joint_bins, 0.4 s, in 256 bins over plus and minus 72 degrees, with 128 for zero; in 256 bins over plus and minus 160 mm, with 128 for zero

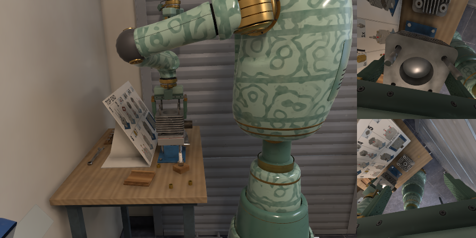R joints 122 26 -111 76 -98 109 -171, 521 -169 467, 0 0 -100, 1 -100 0, 110. L joints 79 25 -102 102 100 -90 -133, 400 78 168, 0 0 -100, -87 -50 0, 109. Torso joints 448. Base. Camera -186 928 485, 52 -80 -31, -85 -53 -4

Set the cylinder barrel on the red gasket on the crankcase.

116 129 130 138 124 115 159 255 133 130 129 131 134 125 133 255 128 128 128 128
